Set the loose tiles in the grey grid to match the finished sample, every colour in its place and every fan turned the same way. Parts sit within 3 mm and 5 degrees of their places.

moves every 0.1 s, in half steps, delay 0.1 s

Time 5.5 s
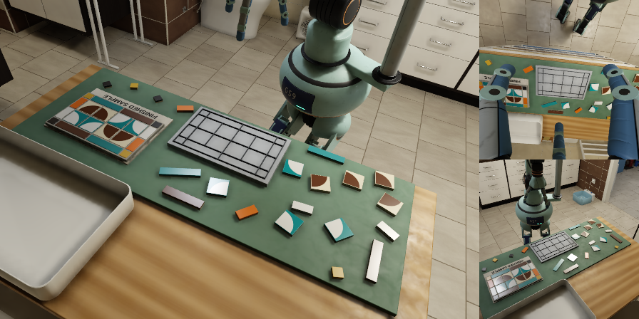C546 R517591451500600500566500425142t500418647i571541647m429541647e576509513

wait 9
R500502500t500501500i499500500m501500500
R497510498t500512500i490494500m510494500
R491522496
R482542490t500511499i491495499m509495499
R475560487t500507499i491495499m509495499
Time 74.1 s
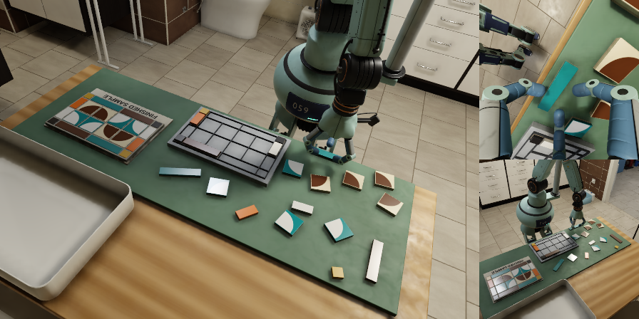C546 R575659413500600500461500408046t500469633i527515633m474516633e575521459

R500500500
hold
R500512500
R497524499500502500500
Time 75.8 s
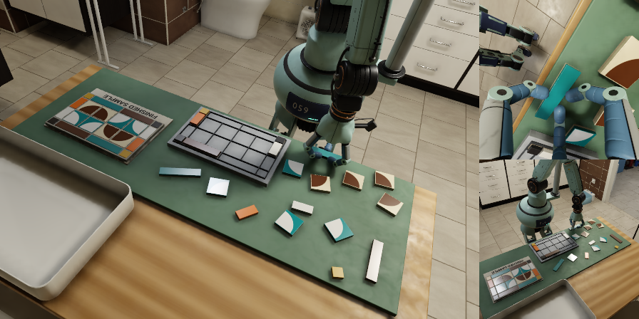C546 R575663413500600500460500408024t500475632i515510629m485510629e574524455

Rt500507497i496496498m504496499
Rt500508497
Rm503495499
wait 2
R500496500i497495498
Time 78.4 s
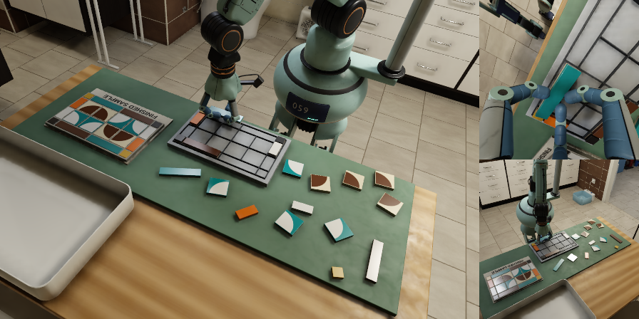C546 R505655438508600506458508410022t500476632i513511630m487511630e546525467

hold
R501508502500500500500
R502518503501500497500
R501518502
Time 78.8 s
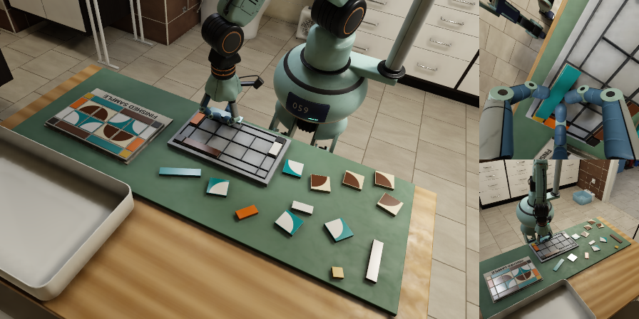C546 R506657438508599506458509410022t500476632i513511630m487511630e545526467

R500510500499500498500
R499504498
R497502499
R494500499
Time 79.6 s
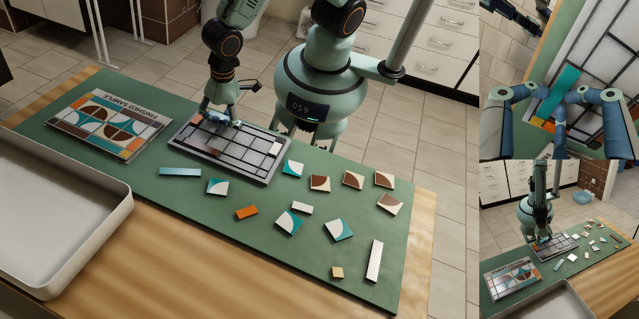C546 R505659438503600500458501409021t500476632i512510630m488510629e545526467

hold
hold
Rt500505498i498496499m502497499
Rt500502499i499499499m501499499
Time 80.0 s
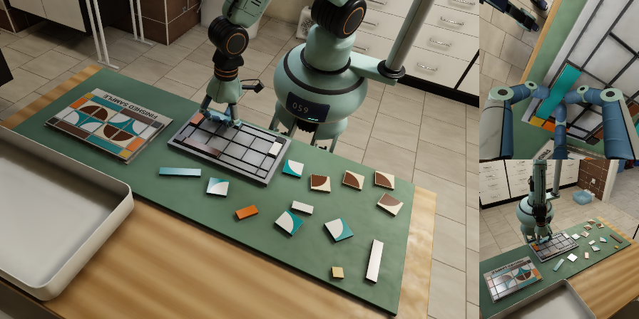C546 R505659438501600498458499409021t500476632i512510630m488510630e546525468

Rt500499500i501501500m499501500
Rt500497500i503502500m497502500
Rt500495500i505503500m495503500
R500500500t500490501i511505502m489505502
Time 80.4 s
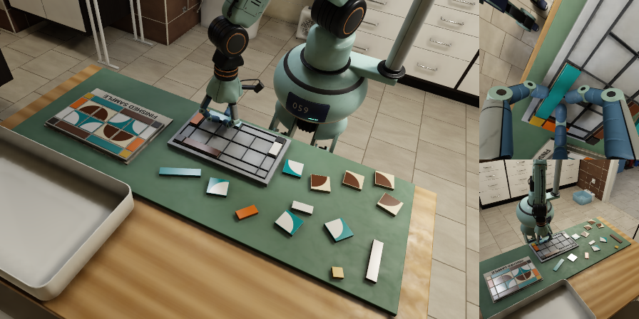C546 R505659438501600498458499409027t500473632i515512630m485512630e546525468

Ri511504502m489504502
Rt500498500i509502502m491502502
hold
Rt500503499
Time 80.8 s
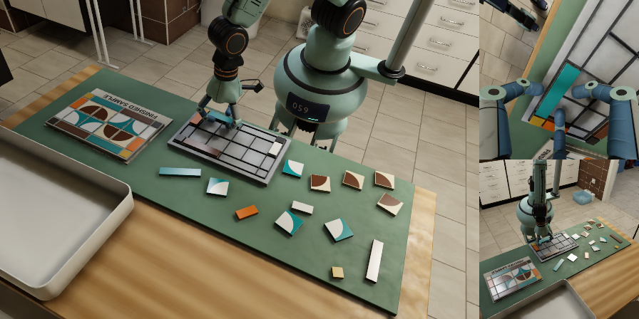C546 R505659438501600498458499409045t500467633i525515632m475515632e546525468

Rm499500501
R500498500t500501500
R500494500
R500486500
R500480500
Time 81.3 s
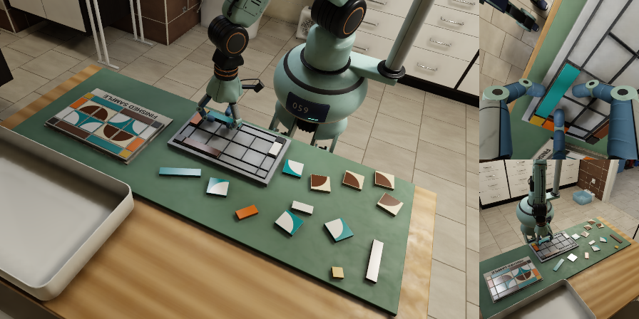C546 R505658438501600498458499409045t500469632i526515632m474515633e546525468

R500484500
hold
hold
hold
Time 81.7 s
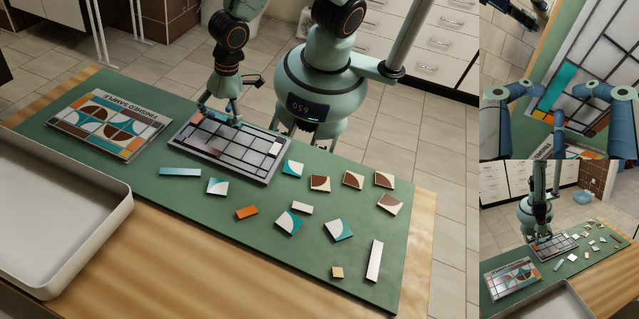C546 R505655438501600498458499409045t500469633i526515632m474515633e548523470

R510496489500506500500
R522494475500514500500
R541496452500524500500
R558498429500536500500
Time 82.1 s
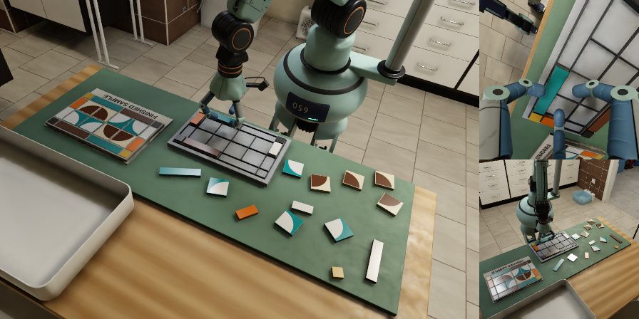C546 R508654434501600498452499412045t500469633i526515632m474515633e549523469

R570500412500542500500
R579500402499544498500
R582500400499542498500
R582500400499542498500
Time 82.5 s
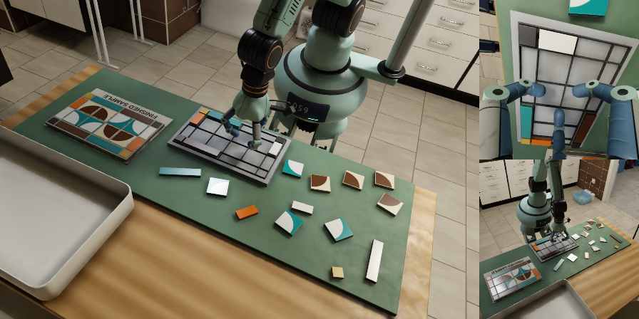C546 R524654415500600498427499431045t500469633i526515632m474515633e555524462

R582500400499544498500
R585502398499544498500
R583500398499544498500
R583500398499544498500
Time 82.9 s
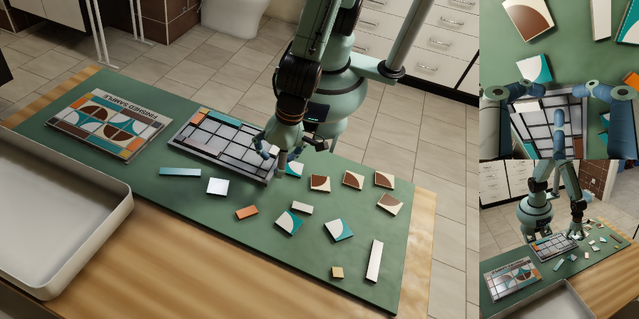C546 R544654391500600499408499462045t500469633i526515632m474515633e563530450

R584500399499544498500
R584502399499544498500
R581502399499542498500
R583500398499544498500
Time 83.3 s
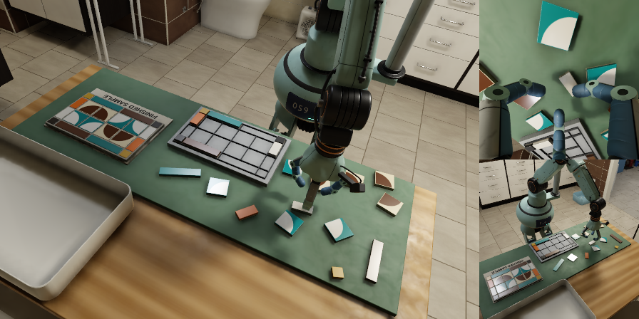C546 R562654369500600500400500494045t500469633i526515632m474515633e570539438

R584500399499544498500
R584500399500544500500
R574502410500542500500
R564506421497540499500
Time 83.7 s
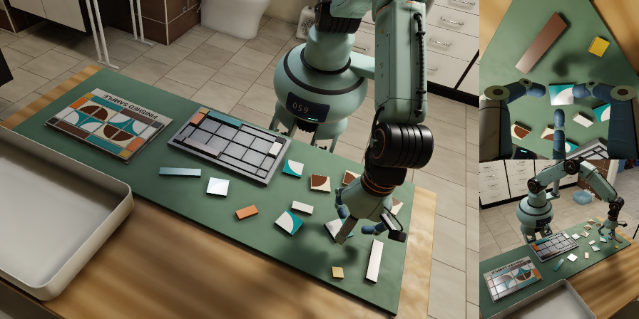C546 R578654350500600501403500522045t500469633i526515632m474515633e576549428

R545518444497528499500
R526528465500516500500
R511522484500508500500
hold
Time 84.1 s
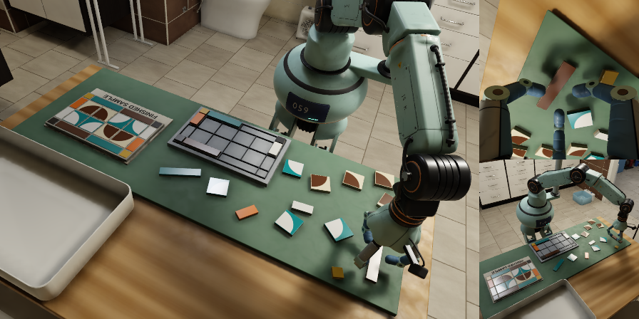C546 R587659339500600501409499541045t500469633i526515632m474515633e583565420

R500498500497500499500
hold
hold
R500516500
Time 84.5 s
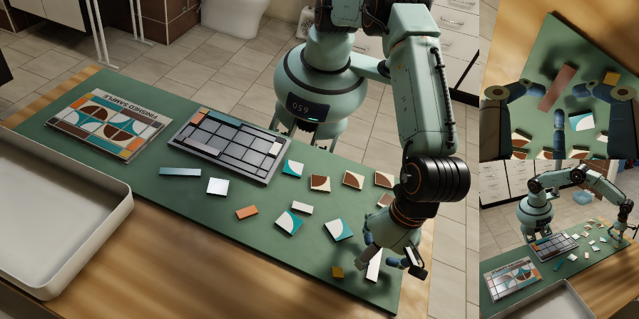C546 R587659339500600500409500541045t500469633i526515632m474515633e582564420

R501528502
R501526502
R501514502
R499506503
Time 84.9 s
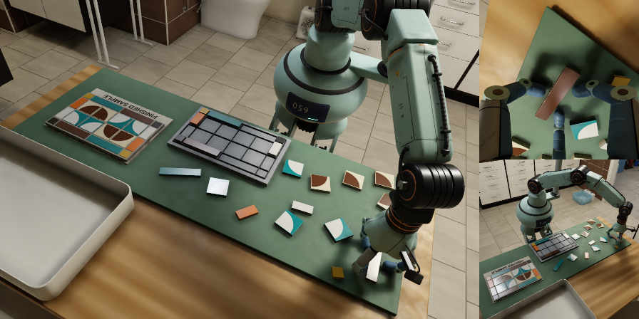C546 R587663339500600500409500541045t500469633i526515632m474515633e583566419

hold
R500502500m499500500
hold
Rt500503500i496498500m504498500
R500500500
R500498500t500504500i496498500
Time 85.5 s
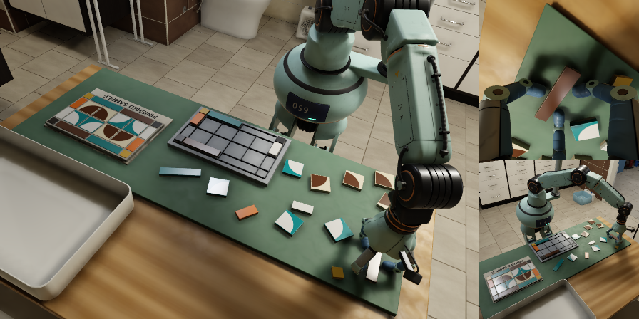C546 R587664339500600500409500541044t500470632i525515632m474515632e583566419

Rt500505500i496497500m504498500
Rm504498500
Rt500504500i496497500m504498500
Rt500498500i496498500m504497500
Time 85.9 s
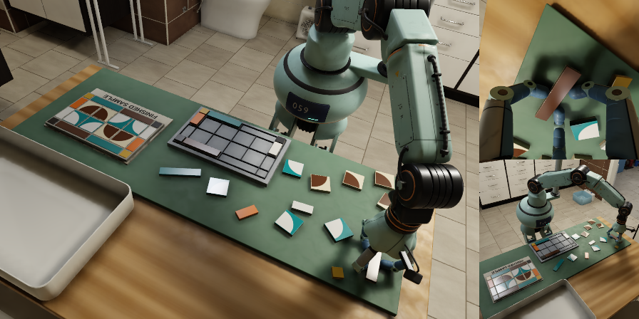C546 R587663339500600500409500541033t500475633i521512632m479512632e583566419

Rt500498500i496497500m501499500
Ri496497500m499500500
Rt500501500i500499500m500499500
Rt500504499i497498498m504498498
